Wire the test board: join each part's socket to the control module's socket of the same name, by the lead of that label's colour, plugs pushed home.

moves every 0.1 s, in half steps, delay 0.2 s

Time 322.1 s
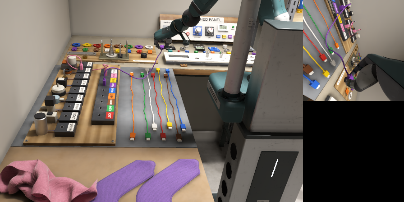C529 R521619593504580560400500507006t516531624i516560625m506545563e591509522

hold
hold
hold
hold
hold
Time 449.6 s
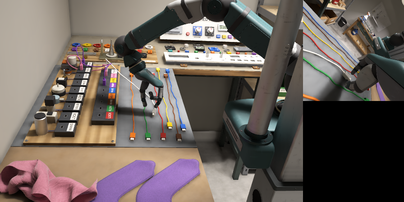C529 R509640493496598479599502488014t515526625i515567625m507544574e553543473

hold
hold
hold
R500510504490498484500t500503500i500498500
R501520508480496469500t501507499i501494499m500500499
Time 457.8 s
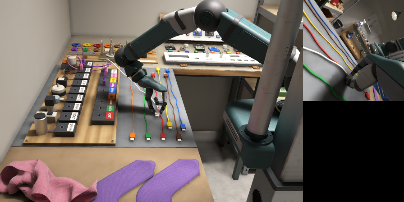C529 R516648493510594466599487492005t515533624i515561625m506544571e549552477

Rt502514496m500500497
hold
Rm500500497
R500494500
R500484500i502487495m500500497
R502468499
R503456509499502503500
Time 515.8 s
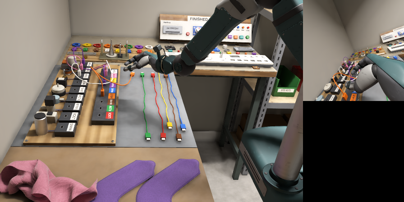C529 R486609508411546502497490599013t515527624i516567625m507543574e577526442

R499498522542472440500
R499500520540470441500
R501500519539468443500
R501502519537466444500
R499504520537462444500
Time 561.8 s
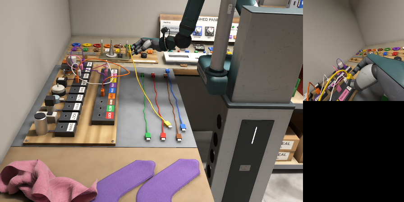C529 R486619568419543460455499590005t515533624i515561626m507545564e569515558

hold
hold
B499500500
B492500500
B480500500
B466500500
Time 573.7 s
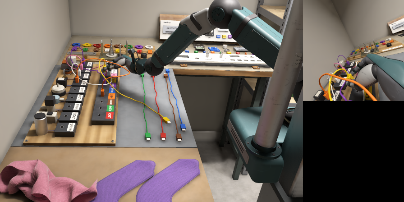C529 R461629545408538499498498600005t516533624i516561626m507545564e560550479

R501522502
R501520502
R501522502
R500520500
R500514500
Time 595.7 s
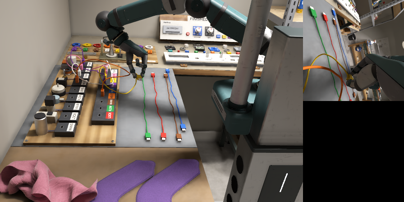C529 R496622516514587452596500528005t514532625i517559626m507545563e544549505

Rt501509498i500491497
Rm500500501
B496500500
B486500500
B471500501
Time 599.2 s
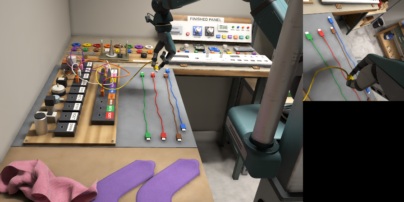C529 R515616531454583469582553520005t513532625i516559626m507545563e576528478

R529490607527500522500
R526490593523500517500
R519492576520500514500
R512496549514500508500
Rt504517495
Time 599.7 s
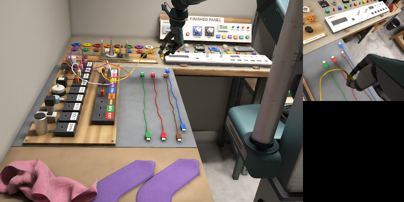C529 R522613561437577488571563533005t513532625i516559626m507545563e585528485

R501500504t504514496i502486495
Rt503510497i501491497
Rt502509497
Rm500500501
Rt502509498
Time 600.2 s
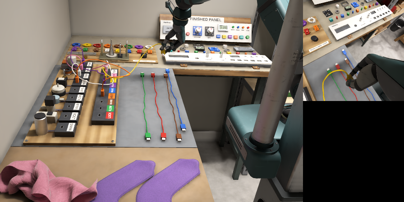C529 R523613565435576492569563536006t514532625i516559626m507545563e585528486

hold
hold
B494500500
B482500500
B467500500
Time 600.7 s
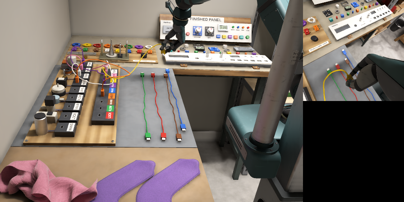C529 R523613565435576492569563536006t515531625i516559626m507545564e585528486

B454500499
B445500499
R501498497 B441500499
B441500499
B446500499
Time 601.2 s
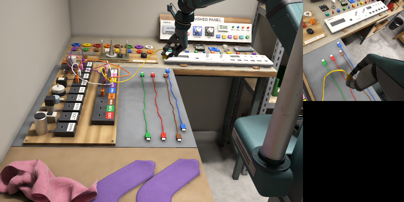C529 R525613543435576492569563536006t515531625i516559626m507545564e587528460

B455500500
B468500500
B483500500
B495500503
B500500514
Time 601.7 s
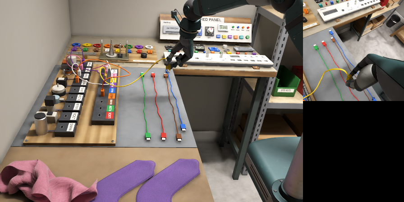C529 R526612520435576492569563536006t515531625i516559626m507545564e589528441

B501500529
R497498497 B500500544
R497500497 B500500556
R499500498500498500500 B500500565
R499500498 B500500571
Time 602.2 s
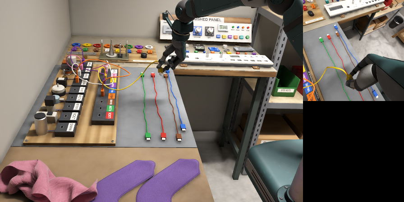C529 R513612509436576486565563542006t515531625i516559626m507545564e581528435

B500500573
B500500570
B500500566
B500500558
B500500547
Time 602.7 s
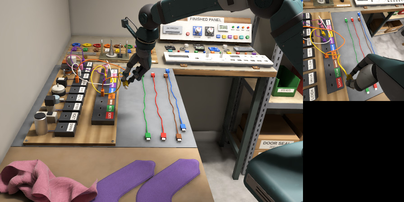C529 R481613475443576469552563558006t515531625i516559626m507545564e567528422

R501498502 B500500532
R501498504 B500500517
R501500504t500510497
hold
hold
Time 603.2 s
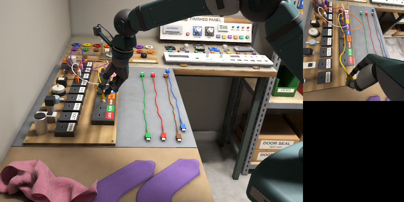C529 R470612456447576462544563564006t515531625i516559626m507545564e562528416

hold
hold
R508500523501502504500
R515502548505504507500
R525504574509506512500
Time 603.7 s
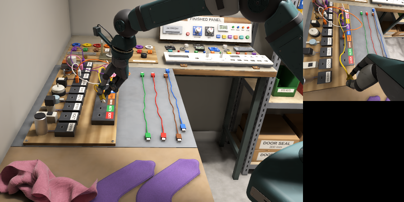C529 R470613457447576462544563564006t514531625i516559626m507545564e563528416

R532506593512506515500
R534504605514508516500
R535506607514508514500t502510498i501490497
R535506607516508513500t502512497i501489496
R534506605516508513500t502513497i502487496
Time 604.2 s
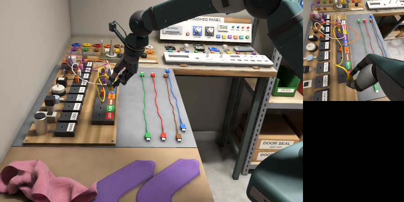C529 R476613477438573472541561568006t514531625i516559626m507545564e567528422

R537506606517508513500t502515496i502486495m500500499
R537506606519506512500t502516495i502485495
R535506607519506510500t503517495i503483494
R532504605519506510500t502517495
R523504604526502512500
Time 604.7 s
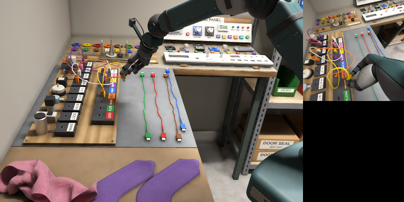C529 R484615505428568487539555574005t514532625i516559626m507545563e571531431

R505502596533496514500
R470498562538488516500
R435494526542480516500
R410492499544476516500
R400496483543474514500
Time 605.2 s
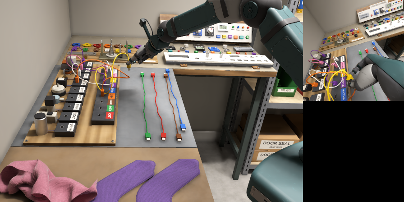C529 R485615530421561501531539587005t513532625i517559626m507545563e571539440

R399512473539476513500
R398528465532478512500
R403544461522482509500t504517495
R409556461515484507500
R421564470510488505500
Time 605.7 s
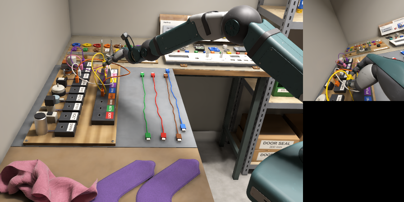C529 R457618526413550503506505600005t513532625i517559626m507545563e558555441

R431566481507490502500
R445552490503494501500
R457534494
R469518497499498503500t503515496i501485495
R475510496t503510497i501489497
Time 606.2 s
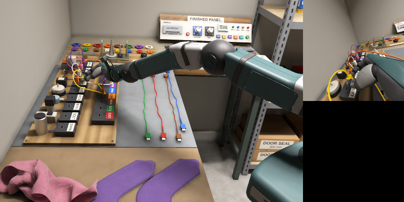C529 R440632521412548499498498600005t514532625i517559626m507545563e551574441

R480506497500498500500t503509498i501491497
R487502499
R494500500i501490497m500500501
Rt501509497
hold
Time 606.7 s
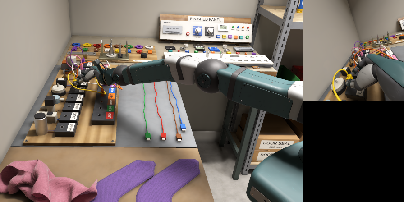C529 R434635520412548497496499600006t515532625i516560626m507545563e549586440

hold
R501500502
hold
hold
hold
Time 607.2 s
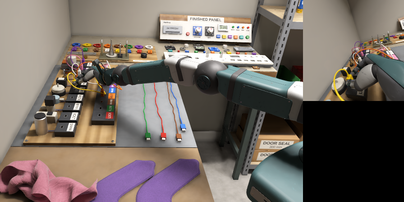C529 R434635520412548497496499600006t515531624i516560626m507545564e549587440

hold
R499506503503500501500
R500510504505500502500
R500510504
R501506502
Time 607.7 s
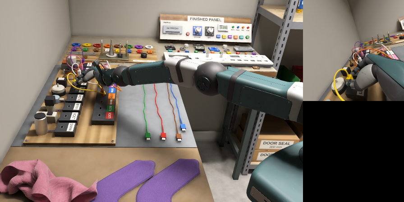C529 R433636520412547497495497600006t515531624i516560626m507545564e549589440

R500504500
R500504500t500509498
R498504501
R498504501t500510498i502489497
R501504502500500500500t500512497i502488496
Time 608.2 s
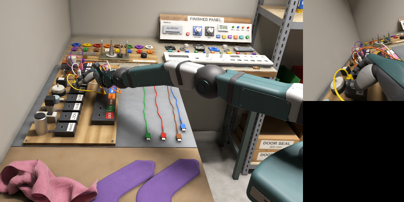C529 R433637520412547497495497600006t515531625i516559626m507545564e549591440

R501504502501500497500t500513496i502487495
Rt500515496i502486495m500500499
R501504502t500516495i502485494
R501506502t501518495i503483494
Rt501517495
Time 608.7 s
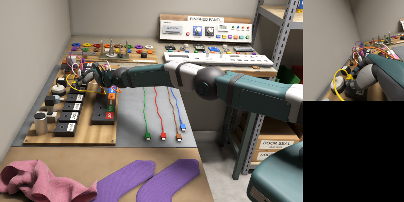C529 R433637520413548497495496600006t515531625i516559626m507545563e549592440

hold
R501506502
hold
hold
R503508503t501519494i502482493
R506508504t501520494i502481493
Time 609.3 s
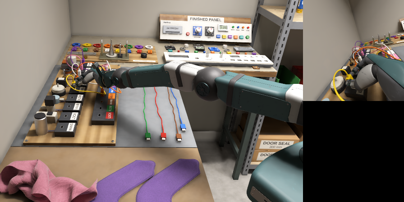C529 R433637520412548497495496600005t515531625i517559626m507545563e549592440

R503510503
R501512502
R503514501
R503514503
R501516504
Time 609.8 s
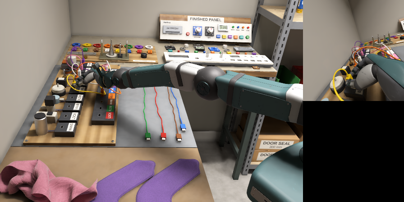C529 R434637520412548497495496600005t516532625i517559626m507545563e549591440

R501516502
hold
R501516502
Rt499520493
hold
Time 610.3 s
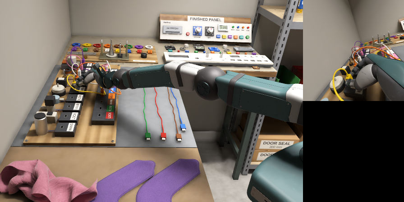C529 R434637520412548498495496600005t517531625i517558626m507545563e549592440

hold
R501516504t499523492i502478491
R502516506
R501516504i501478490
R501514502
R501514504
R502516506
